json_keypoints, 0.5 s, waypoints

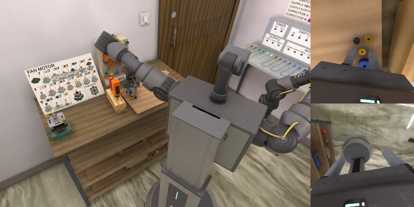R 342 -180 914, 0 0 -100, 0 -100 0, 110. L 214 621 853, 0 0 -100, -72 69 0, 38. Base. Camera -587 -133 1762, 61 42 -67, 58 -81 2
{"right": {"points": [341.6, -180.1, 1033.9, 341.8, -114.9, 914.1, 341.8, -244.9, 913.8]}, "left": {"points": [214.0, 620.8, 973.2, 193.2, 640.9, 853.1, 235.3, 600.3, 853.3]}, "base": [0.0, 0.0, 0.000]}

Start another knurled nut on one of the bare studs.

{"right": {"points": [341.6, -180.1, 1033.9, 341.7, -114.8, 914.1, 341.7, -244.8, 913.8]}, "left": {"points": [213.3, 621.0, 971.4, 202.6, 631.5, 851.4, 224.5, 610.3, 851.5]}, "base": [0.1, 0.0, 0.000]}
